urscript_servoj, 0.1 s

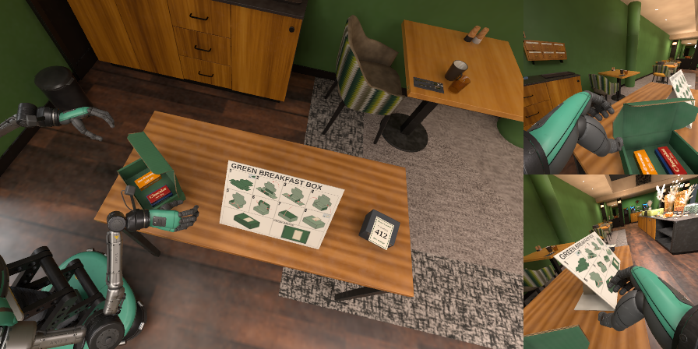R joints 48 30 -30 112 -11 -89 108, 651 -228 192, 76 17 -63, 35 -92 18, 48, tips 15 15 124, 21 79 126, 4 78 125, -13 79 122, -27 81 109. L joints 48 56 -20 115 63 -49 49, 600 180 253, 33 -64 -70, -93 -8 -36, 48, tips 15 -15 124, 21 -78 125, 4 -78 125, -12 -79 122, -27 -81 109. Torso joints 182. Base. Camera 543 -604 1065, 39 29 -87, 71 -69 9
servoj([0.8357, 0.5197, -0.5200, 1.9610, -0.1857, -1.5597, 1.8871]) # right
rq_move(127) # right
set_thumb([0.015, 0.015, 0.124]) # right
set_index([0.021, 0.079, 0.126]) # right
set_middle([0.004, 0.078, 0.125]) # right
set_ring([-0.013, 0.079, 0.122]) # right
set_little([-0.027, 0.081, 0.109]) # right
servoj([0.8343, 0.9829, -0.3488, 2.0025, 1.1069, -0.8536, 0.8545]) # left
rq_move(128) # left
set_thumb([0.015, -0.015, 0.124]) # left
set_index([0.021, -0.078, 0.125]) # left
set_middle([0.004, -0.078, 0.125]) # left
set_ring([-0.012, -0.079, 0.122]) # left
set_little([-0.027, -0.081, 0.109]) # left
set_torso([0.182])
set_base([0.000, 0.000, 0.0000])

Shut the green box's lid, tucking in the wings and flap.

servoj([0.8348, 0.5208, -0.5190, 1.9619, -0.1854, -1.5600, 1.8873]) # right
set_index([0.021, 0.079, 0.125]) # right
set_middle([0.004, 0.079, 0.125]) # right
set_little([-0.027, 0.080, 0.109]) # right
servoj([0.7908, 0.9832, -0.3155, 1.8478, 1.2921, -0.7619, 0.7278]) # left
set_thumb([0.015, -0.016, 0.124]) # left
set_ring([-0.012, -0.078, 0.121]) # left
set_base([0.000, 0.000, 0.0002])
